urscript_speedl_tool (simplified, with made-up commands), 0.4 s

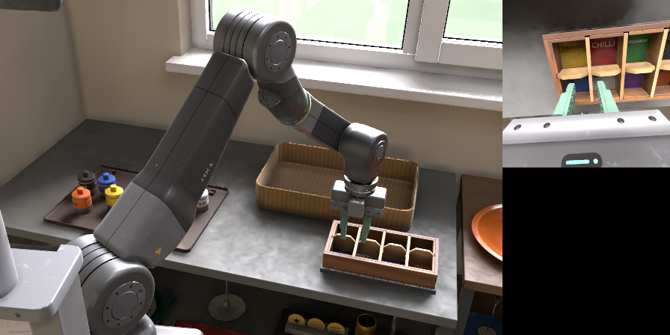R 230 777 1008, 0 100 0, 96 0 -30, 34. Base. Camera 858, 0 51 86, 100 0 0

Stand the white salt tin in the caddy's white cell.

speedl(in_tool([0.045, -0.199, -0.073, 0.00, 0.00, 0.00]), a=5)
rq_move(172)
set_base([0.000, 0.000, 0.000])
